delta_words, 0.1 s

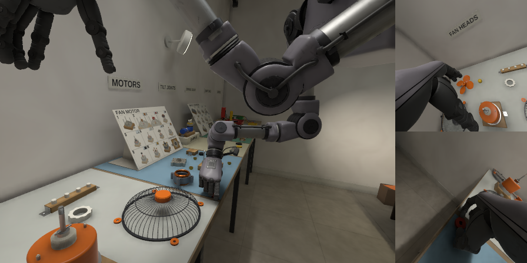R 78 363 620, 0 100 1, -20 1 -98, 11, tips 16 30 108, 23 68 110, 5 44 68, -11 40 60, -27 38 55. L -195 -34 297, 0 100 0, 100 0 5, 96, tips 15 12 123, 26 -105 124, 5 -106 125, -16 -106 122, -40 -102 103. Base. Camera 360, 1 20 98, 100 -5 0

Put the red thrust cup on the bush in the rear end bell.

R right 1 up 4 away 1 tipaway 0 close 4t500501499i500497499m500500498r500501498l500500499 L right 0 B500500500
